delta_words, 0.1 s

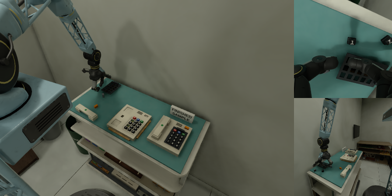R -327 837 1017, 1 100 5, 25 -5 97, 18, tips 0 -22 158, 30 125 157, 0 20 161, -30 125 157. Base. Camera 896, 2 68 74, 100 -3 0

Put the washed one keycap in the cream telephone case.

R left 19 down 5 away 25 tipaway 1 cw 5 open 1t500500500i500500501m500499500r500500499 B500500500
